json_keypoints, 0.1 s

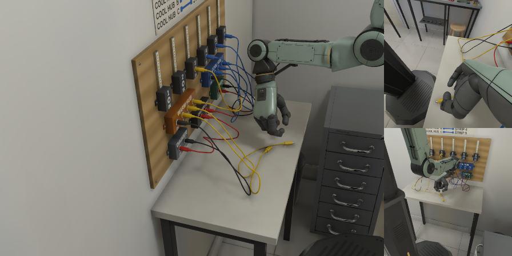R 346 82 73, -33 -36 -87, -20 93 -31, 7, tips 22 37 129, 24 75 130, 8 52 89, -13 48 80. Base. Camera -223 1052 780, 61 -59 -53, -72 -69 -6
{"arm": {"points": [385.0, 126.0, 178.1, 348.3, 69.9, 77.6, 342.8, 95.1, 69.2], "thumb": [22.4, 37.5, 129.0], "index": [24.0, 75.1, 130.4], "middle": [7.8, 52.4, 89.1], "ring": [-13.4, 48.1, 79.8]}, "base": [0.0, 0.0, 0.000]}

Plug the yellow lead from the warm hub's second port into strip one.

{"arm": {"points": [383.4, 120.2, 168.5, 355.2, 68.1, 63.3, 342.4, 91.6, 58.6], "index": [23.9, 75.0, 130.4], "middle": [7.8, 52.5, 88.6], "ring": [-13.4, 48.1, 79.9]}, "base": [0.2, 0.0, 0.000]}
